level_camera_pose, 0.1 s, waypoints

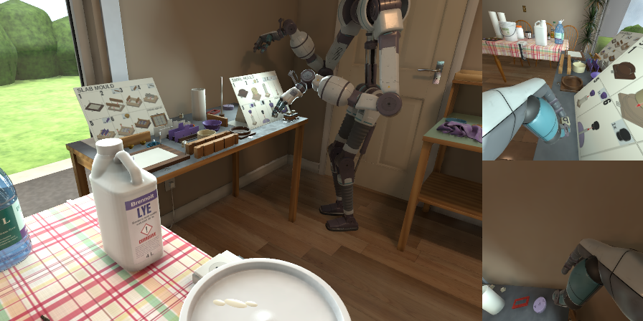R 121 172 2279, -50 73 -47, -69 -1 72, 25, tips 22 26 153, 22 89 155, 9 54 93. L 199 460 1769, -52 82 26, 39 -5 92, 6, tips 21 -39 153, 24 -76 155, 9 -55 79. Base. Camera 1304, 0 40 92, 100 -1 0
R530543820450573453431499572025t500500500i500500500m500500500 L550615692448582526539495592006t500500500i500500500m500500500 B500500500

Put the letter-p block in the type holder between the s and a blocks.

R530543820450573453431499572026t499500500 L550614693455583534553493585000t500493498i501507498m500501500
